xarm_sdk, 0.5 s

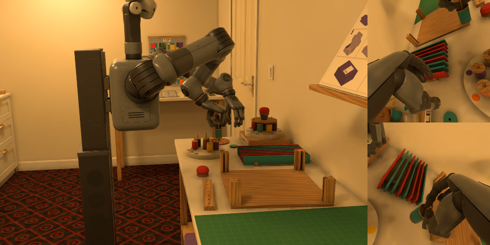R 414 128 163, 9 -4 -99, 93 -35 10, 0, tips 17 35 108, 24 51 109, 6 45 63, -14 43 56. L 531 310 140, 0 0 -100, -34 94 0, 44, tips 17 -17 123, 26 -77 124, 6 -77 124, -13 -40 66. Base. Camera 5 -1466 560, 15 96 -22, 99 -16 -2
right.set_servo_cartesian([414.3, 127.5, 163.1, 174.3, 0.3, 69.5])
right.set_gripper_position(0)
right.move_thumb(16.7, 34.6, 107.7)
right.move_index(24.3, 50.8, 108.9)
right.move_middle(5.6, 45.0, 63.3)
right.move_ring(-13.6, 42.9, 56.2)
left.set_servo_cartesian([530.8, 309.5, 139.8, 179.8, -0.1, -160.0])
left.set_gripper_position(385)
left.move_thumb(17.0, -16.9, 123.3)
left.move_index(26.3, -76.8, 124.4)
left.move_middle(5.6, -77.0, 124.1)
left.move_ring(-13.1, -40.4, 66.4)
base.move(0.0, 0.0, 0.0)

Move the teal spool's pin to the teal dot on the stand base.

right.set_servo_cartesian([412.5, 130.4, 163.4, 174.3, 0.4, 70.0])
right.move_thumb(19.2, 40.8, 105.4)
right.move_index(23.3, 45.3, 105.7)
right.move_middle(5.6, 45.1, 63.1)
right.move_ring(-13.4, 42.5, 56.5)
left.set_servo_cartesian([529.3, 313.8, 139.6, 180.0, -0.1, -160.0])
left.set_gripper_position(391)
left.move_thumb(17.1, -16.8, 123.2)
left.move_index(26.2, -76.8, 124.4)
left.move_ring(-13.3, -40.6, 65.8)
base.move(0.0, 0.0, 13.7)
